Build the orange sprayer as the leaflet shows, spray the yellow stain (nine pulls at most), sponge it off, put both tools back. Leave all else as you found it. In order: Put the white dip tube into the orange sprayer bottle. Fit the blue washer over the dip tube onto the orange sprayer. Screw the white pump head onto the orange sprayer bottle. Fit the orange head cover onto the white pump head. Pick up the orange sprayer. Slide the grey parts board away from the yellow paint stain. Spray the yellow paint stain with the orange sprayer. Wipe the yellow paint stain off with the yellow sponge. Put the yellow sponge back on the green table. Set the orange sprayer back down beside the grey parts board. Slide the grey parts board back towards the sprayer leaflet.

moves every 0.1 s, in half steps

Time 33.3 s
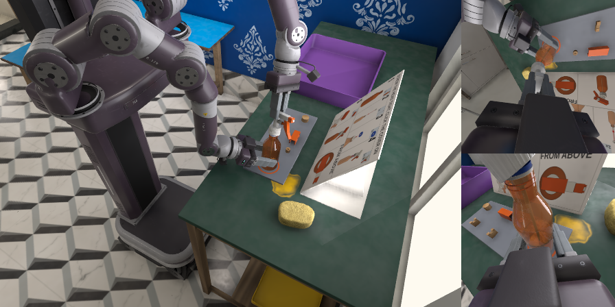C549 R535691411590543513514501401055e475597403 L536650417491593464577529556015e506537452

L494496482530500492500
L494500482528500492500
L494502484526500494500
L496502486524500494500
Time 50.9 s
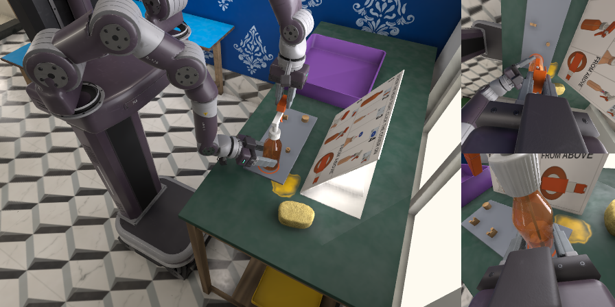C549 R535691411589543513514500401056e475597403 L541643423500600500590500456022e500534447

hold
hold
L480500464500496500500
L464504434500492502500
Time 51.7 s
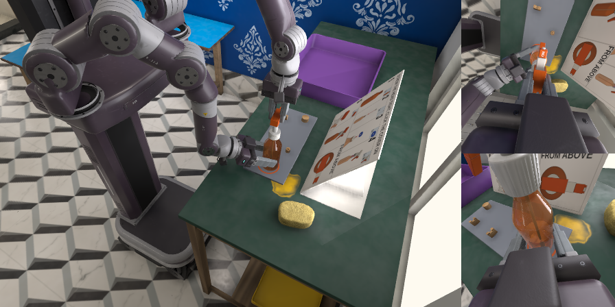C549 R535691411589543513514500401056e475597403 L536647413500600500591500460022e499537440

L500514506
L498514502
L498516500
L498516500
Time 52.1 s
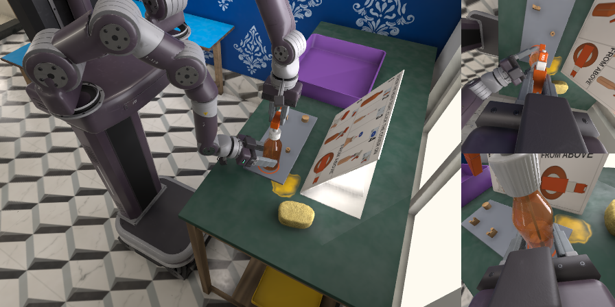C549 R535691411589544513514500401056e475597403 L536650413500600500592500460022e500539440

L496520502
L496524502
L496524502
R498496500500500498514
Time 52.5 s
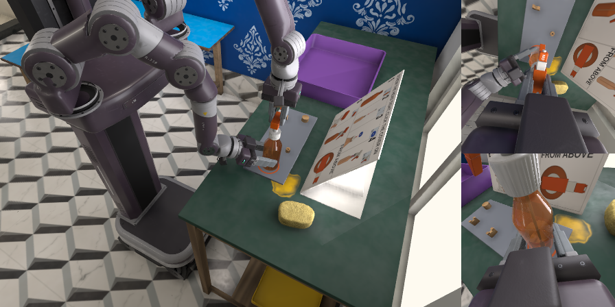C549 R535691411589544513514500401056e475597403 L536651413501600500592499460022e501540439

L496514500
L496506500
L496500500
L496496500
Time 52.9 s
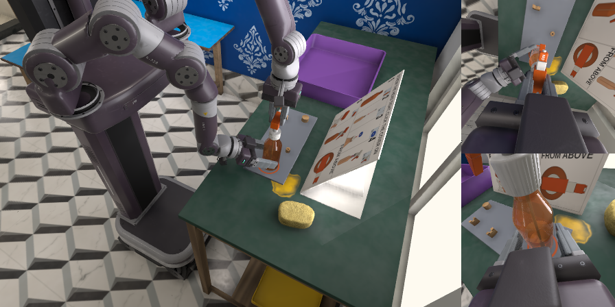C549 R535691411589543513514500401070e475597403 L536650413501600500592500460022e500539439

L496488500
L496482500500494500500
L496486502500468500500
L496492502500442500500
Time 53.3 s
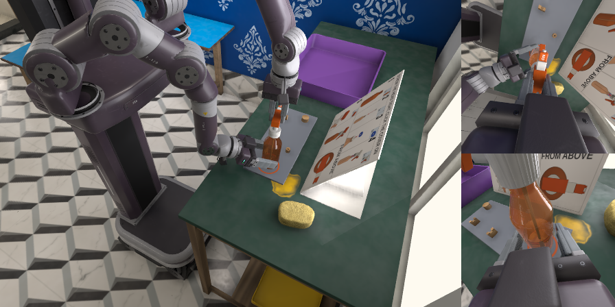C549 R535690411589543513514500401070e475597403 L536648413500600500597500476022e499538440

L496496500500430500500
L496498500500434500500
L496498500500460500500
L498496500
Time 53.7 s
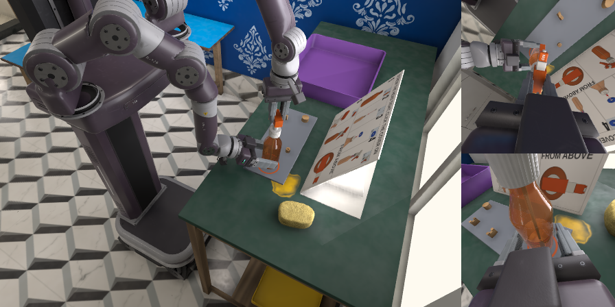C549 R535690411589543513514500401070e475597403 L536648413500600500599500515022e499538440

hold
hold
hold
hold
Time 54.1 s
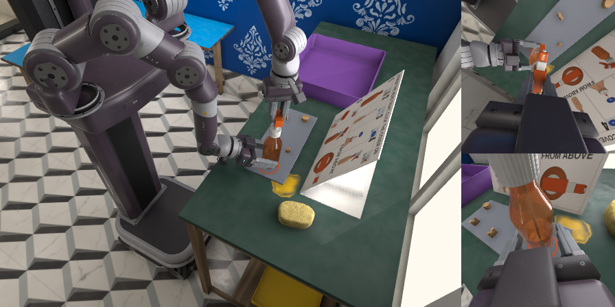C549 R535690411589543513514500401070e475597403 L536648413500600500599500514022e499538440

hold
R508468506504500480524
R518438514508500460500
R518426518508500452500
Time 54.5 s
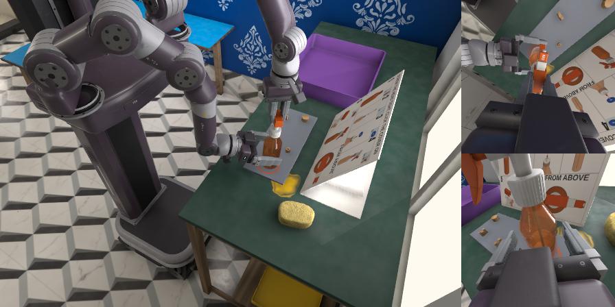C549 R538682413596525514514500401094e474598404 L536648413500600500599500514022e499538440

R512424520508500452500
R506430520506500462500
R500440518506500476500
R498444512520500488500
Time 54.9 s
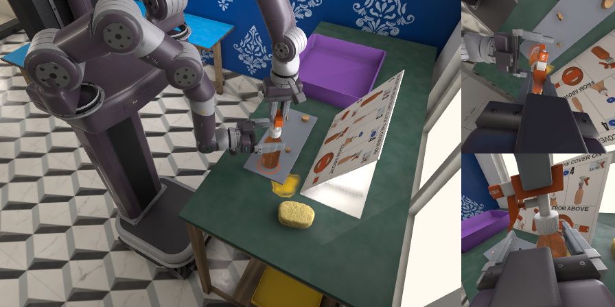C549 R540668417599501515514503401094e472600407 L536648413500600500599500514022e499538440

R496450506534500498500
R496470502526500502500
R498490500508500500480
hold
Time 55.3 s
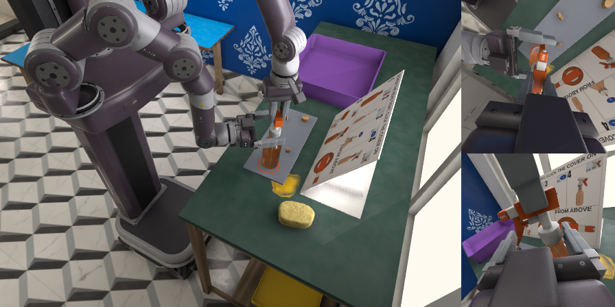C549 R539663417599500514514517403080e472595407 L536648414500600501599500514022e499538440

hold
hold
L496498496496500500528
hold
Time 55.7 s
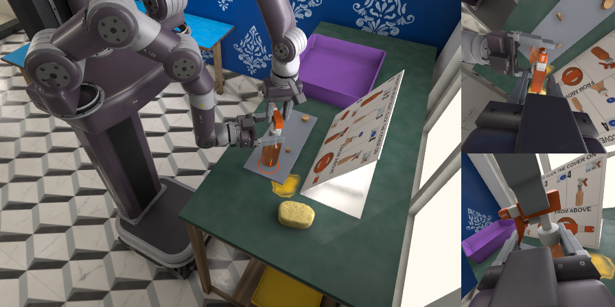C549 R539663418599500514514517402076e472595407 L536648413500600501599500515050e499538440

hold
L498498500
L498490502
L500452508500502500500
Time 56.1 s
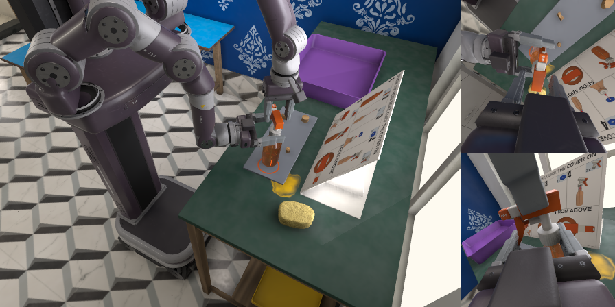C549 R540663418599500515514517403076e472595407 L536646414499600500599501514050e499537440

R496492496 L502416522500506500500
R488468474500506500500 L506432558500518500500
R478448448500514500500 L514466592500530500496
R470456422500522500500 L518494608502534500500
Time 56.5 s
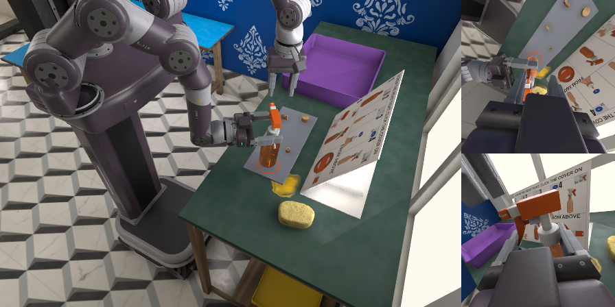C549 R537657412600500510510517402076e472589405 L538635426500600499600500501047e495528451

R466474400502528498500 L520512608502534498500
R462484392502530498500 L516540594502536500500
R460484390500532500500 L512568578502536500500
R460484388500532500500 L508592548502534498500
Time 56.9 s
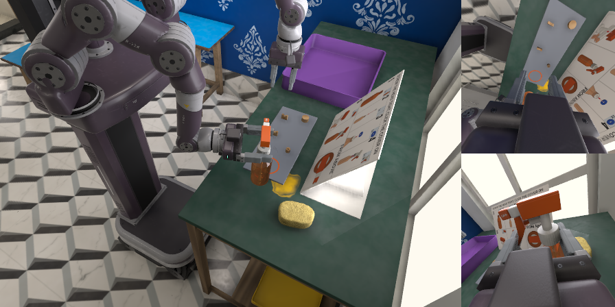C549 R528652387599501485486518403076e471584397 L542646448500600499596500472046e501531459

R458484390500532498500 L502606522502534498500
R458484390500532498500 L496612508502530498500
R456484390500532498500 L496614502500522498500
R456484390500532498500 L496614500500512498500
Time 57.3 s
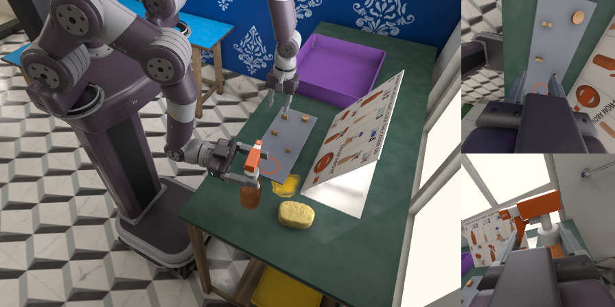C549 R521650366594500466466518407076e469581386 L543668449499600500589500455046e513548457

R458484398500530500500 L496604500
R472490436500520500500 L496564500
hold
L496502502
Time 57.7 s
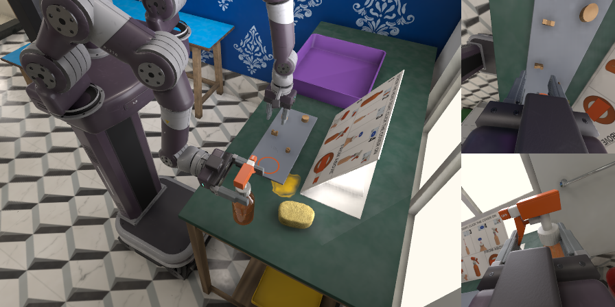C549 R515648352588500453454518413076e467579379 L543683449500600500588500453046e519560456

hold
hold
R498498498
hold
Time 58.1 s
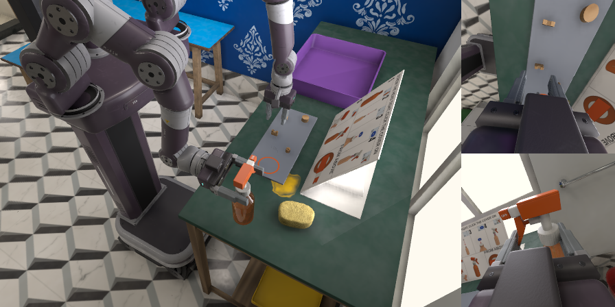C549 R515648352588500453454518413076e467579379 L542683449500600500588500453046e519560456

L498498500
hold
hold
L500526500
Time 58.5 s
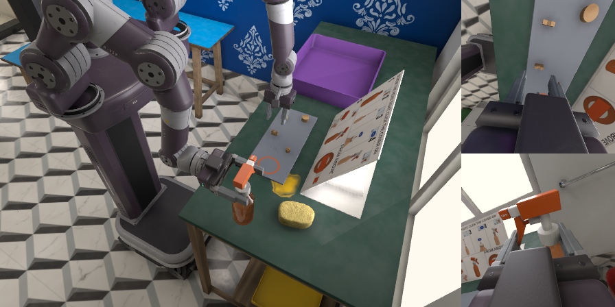C549 R515648352588500453454518413076e467579379 L543684449500600500588500453046e519560456

L500554498500502500500
L500564498
L500560498
L500546500
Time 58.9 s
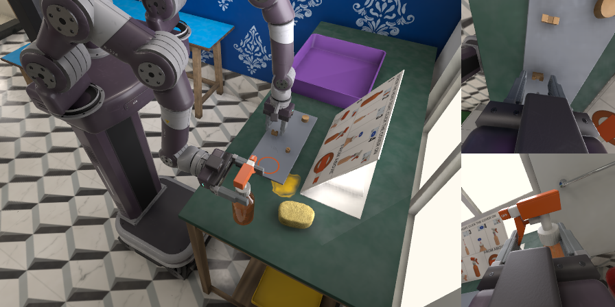C549 R515648352588500453454518413076e467579379 L543698449500600500588500453046e522572454

L498528500
L496512500
L498502500500500500460
L498498500500500500460
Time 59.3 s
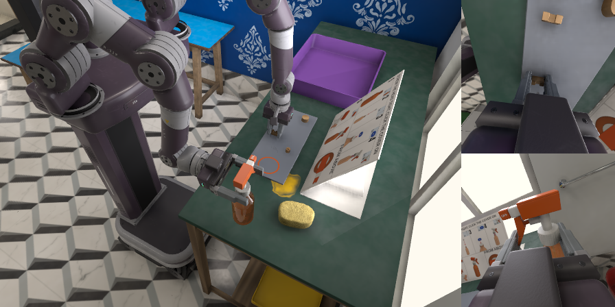C549 R515648352588500453454518413076e467579379 L543700449500600500588500453029e523576454

L498496500500500500471
hold
hold
L498488502
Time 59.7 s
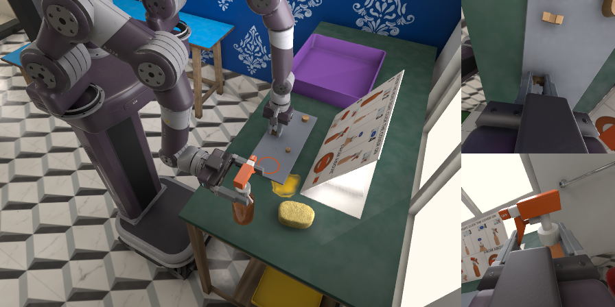C549 R515648352588500453454518413076e467579379 L543700449500600500588500453024e523576454

L496480508500504500500
L490478534500516498500
L480482562500528498500
L476494572498532500500
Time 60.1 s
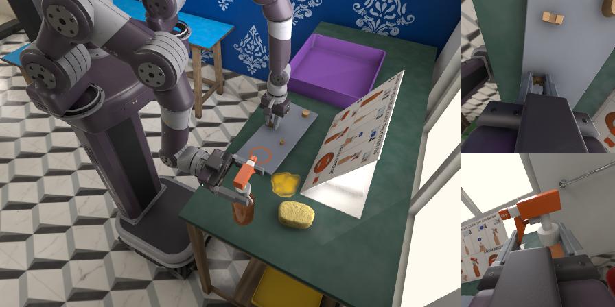C549 R515648352588500453454518413076e467579379 L540697458500600500579500439024e523572459

L480506566500530500500
L490510538500516498500
L496510510500504498500
L498504500
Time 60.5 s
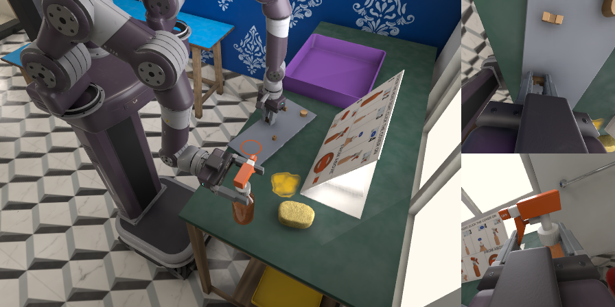C549 R515648352588500453454518413076e467579379 L538700465500600500572500431024e524574466

L498500498500500500522
hold
hold
hold
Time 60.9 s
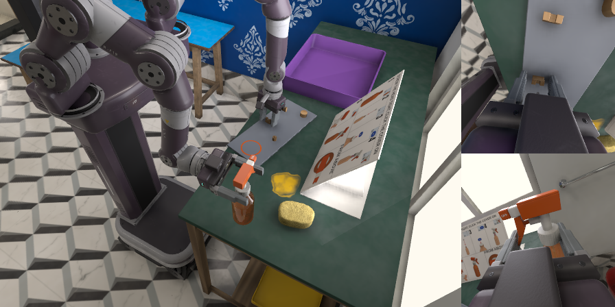C549 R515648352588500453454518413076e467579379 L538700465499600500572501431046e524574466

L498494500
L498464500
L498432500
L496418500
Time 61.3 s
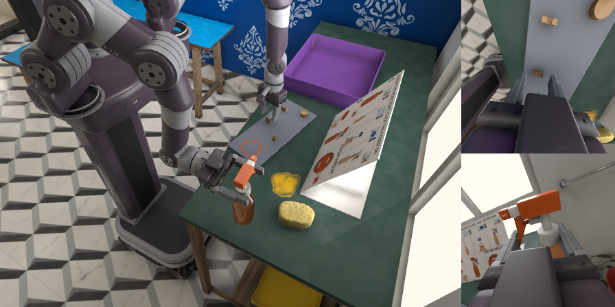C549 R515648352588500453454518413076e467579379 L538690465500600500572500431046e523567466

L496422500500500500500
L498452500
hold
L498498500
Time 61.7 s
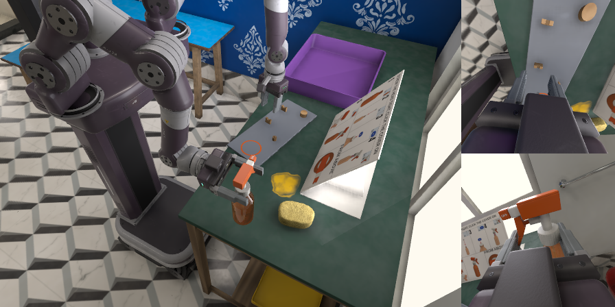C549 R515648352588500453454518413076e467579379 L538682465500600500572500431046e519558467

hold
hold
hold
hold
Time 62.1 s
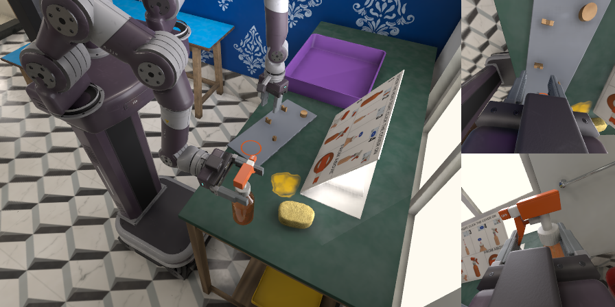C549 R515648352588500453454518413076e467579379 L538682465500600500572500431046e519558467

hold
R516512486476496512500
R532528474452492522500
R536534468444492526500
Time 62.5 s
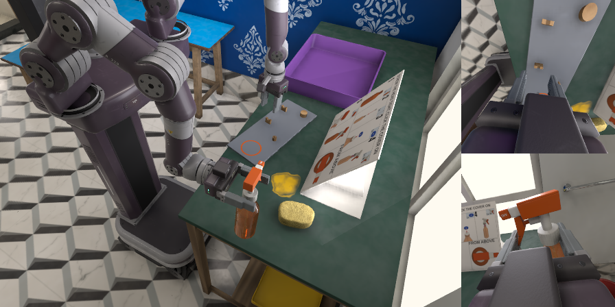C549 R520652348590499456456492410076e468583375 L538682465500600500572500431046e519558467

R534532468444492526500
R534532470444492524500
R536532470442492524500
R536534470442492524500
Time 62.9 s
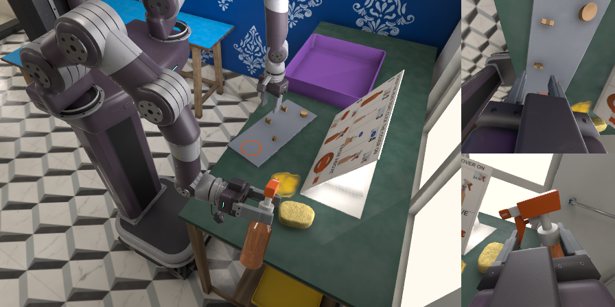C549 R529660341593497463467447422076e468592367 L538682465500600500572500431046e519558467

R532530470446492522500
R518518482468496514500
R504504494490500506490
R498498500498500502490
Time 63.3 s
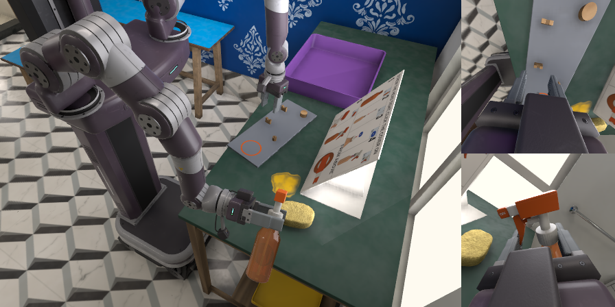C549 R533664338594498466474431433069e468597363 L538682465500600500572500431046e519558467

R498498502500500500490
R498498500498500500490
R498498500498500500490
R498496500500500500490
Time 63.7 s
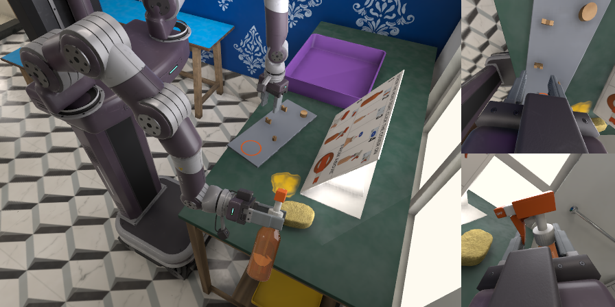C549 R533664338594498466474430433059e468597363 L538682465500600500572500431046e519558467

R498496500500500500516
hold
hold
hold
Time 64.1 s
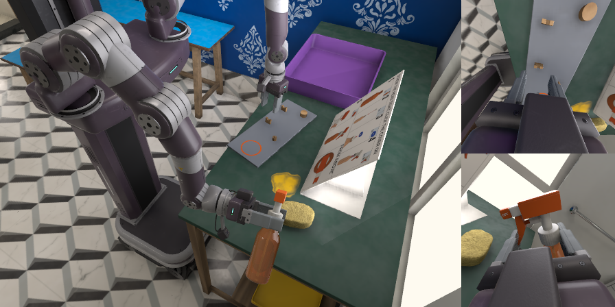C549 R533663338594498466474431433077e468597363 L538682465500600500572500431046e519558467

R498498502500500500490
R498498502500500500490
R498498500498500500490
R498496500498500500490
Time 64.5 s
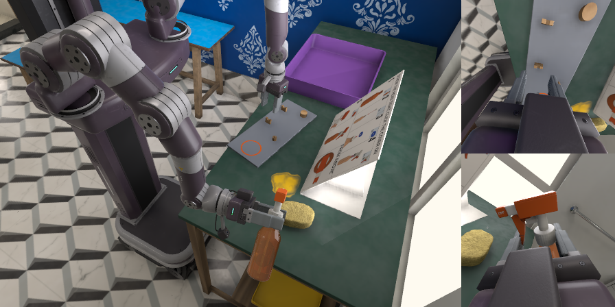C549 R533664338594498466474431433062e468597363 L538682465500600500572500431046e519558467

R496496500498500500490
hold
R498498500
R498498500500500500500
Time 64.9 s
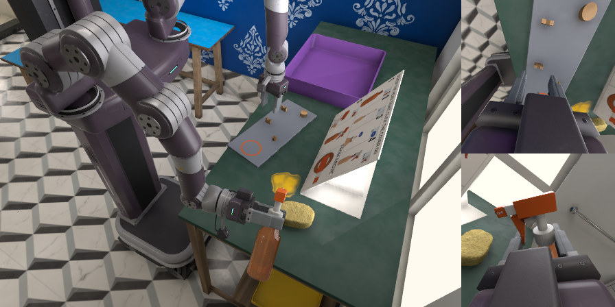C549 R533664338594498466474430433059e468597363 L538682465500600500572500431046e519558467

R498498500500500500492
hold
hold
R470484518520482500500 L502498452502520496500
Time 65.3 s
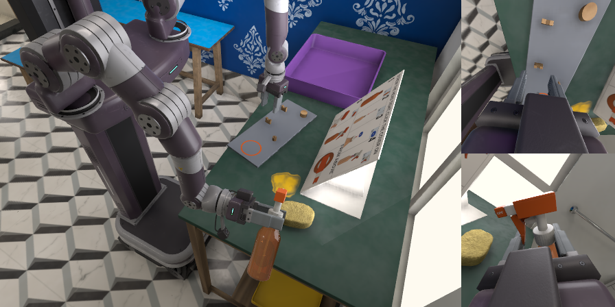C549 R533664338594498466474431433058e468597363 L538682465500600500572500431046e519558467

R440472536540464500500 L504498404506538492540
R428470540546458500500 L502496386506544490540
R428474544546458500500 L502496386504546490538
R430478554546458500500 L506498388504546490500
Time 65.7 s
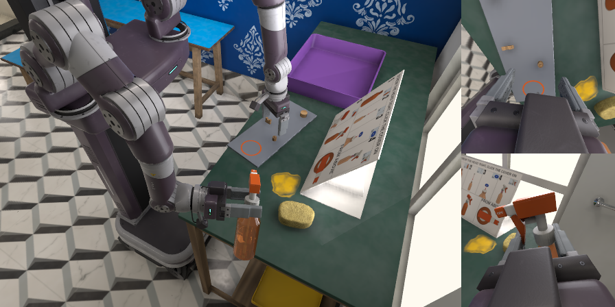C549 R517658348600506498500463407058e459586353 L540682439508600504543500410092e514559449

R432482562546458500500 L506500388502546490500
R436486566546458498500 L506498388500544490500
R440490564542460498515 L506498388500544490500
R460494540526474500500 L506498384500546490500
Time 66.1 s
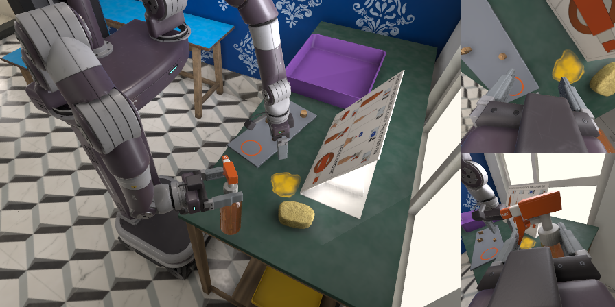C549 R505655361597501525525493404077e450586344 L542682417515599502514500401092e507563434

R486494514 L506498384500546490500
L508498386498546490500
L506498386496544490500
L506496386496536492500
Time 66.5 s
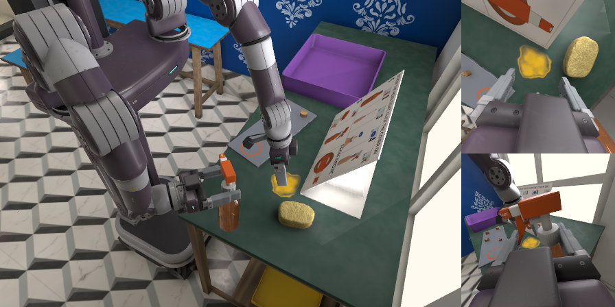C549 R504655362596501529529496404076e449586343 L544682391523597496480501402092e502569422

L506498388496524494500
L504506390496512496500e488558452
R498498502 L504514400e490568456
L502510440
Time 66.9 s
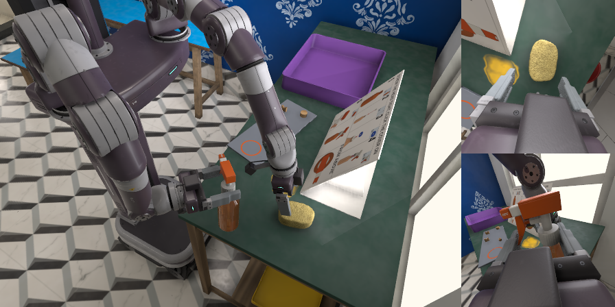C549 R503655362596501529529496404076e449586343 L545684365525597493469501405092e499581412

hold
hold
hold
hold
